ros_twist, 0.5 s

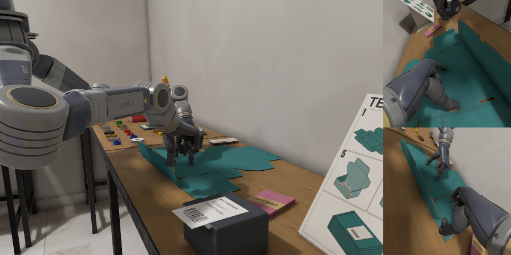R 466 -174 837, 12 10 -99, 75 65 15, 30, tips 16 16 107, 16 78 107, 7 43 74, -10 40 66, -22 39 60. L 560 50 773, -18 -4 -98, -14 99 -1, 67, tips 16 9 123, 15 -101 125, 6 -44 75, -10 -40 66, -21 -39 60. Base. Camera 188 -967 1095, 36 91 -20, 93 -37 -3

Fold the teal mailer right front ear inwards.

right_twist: {linear: {x: -0.001, y: -0.012, z: -0.030}, angular: {x: -0.02, y: 0.03, z: 0.04}}
right_gripper: {position: 0.030}
right_thumb: {thumb_x: 0.000, thumb_y: 0.000, thumb_z: 0.000}
right_index: {index_x: 0.000, index_y: 0.000, index_z: 0.000}
right_middle: {middle_x: 0.000, middle_y: 0.000, middle_z: 0.000}
right_ring: {ring_x: 0.000, ring_y: 0.000, ring_z: 0.000}
right_little: {little_x: 0.000, little_y: 0.000, little_z: 0.000}
left_twist: {linear: {x: 0.000, y: 0.000, z: 0.000}, angular: {x: 0.00, y: 0.00, z: 0.00}}
left_gripper: {position: 0.052}
left_thumb: {thumb_x: 0.000, thumb_y: 0.000, thumb_z: 0.000}
left_index: {index_x: 0.000, index_y: 0.000, index_z: 0.000}
left_middle: {middle_x: 0.000, middle_y: 0.000, middle_z: 0.000}
left_ring: {ring_x: 0.000, ring_y: 0.000, ring_z: 0.000}
left_little: {little_x: 0.000, little_y: 0.000, little_z: 0.000}
cmd_vel: {linear: {x: 0.000, y: 0.000}, angular: {z: 0.000}}
